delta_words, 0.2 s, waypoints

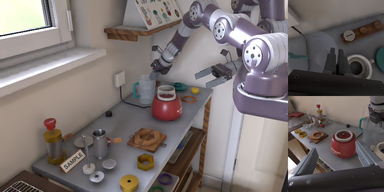R 266 404 1054, -92 29 -26, -29 -8 95, 94. L 40 447 1225, -45 79 41, 79 13 60, 9. Base. Camera 575, -1 41 91, 100 2 0

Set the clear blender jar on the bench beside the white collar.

R right 0 tipaway 0 L down 4 near 1 tipaway 0 close 8
